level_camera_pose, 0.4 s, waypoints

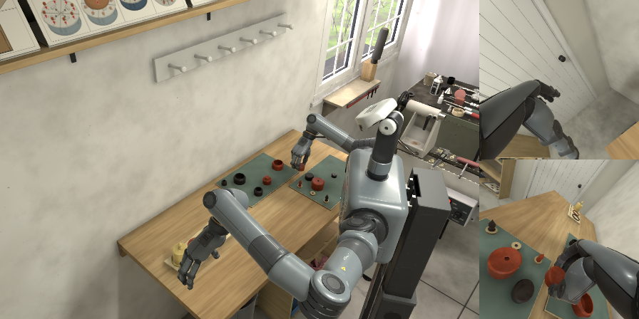R 314 1201 1565, 0 100 0, -72 1 -69, 34, tips 16 21 123, 26 72 125, 6 71 124, -14 43 56. L -96 938 747, 0 100 1, 74 0 67, 96, tips 17 13 122, 29 -106 123, 6 -107 125, -18 -107 121. Camera 2169, 1 60 80, 100 -2 0
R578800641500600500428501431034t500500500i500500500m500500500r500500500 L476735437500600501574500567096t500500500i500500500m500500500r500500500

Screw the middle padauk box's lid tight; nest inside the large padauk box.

R550800636500600500447501415019t505537487i498481494m500484494
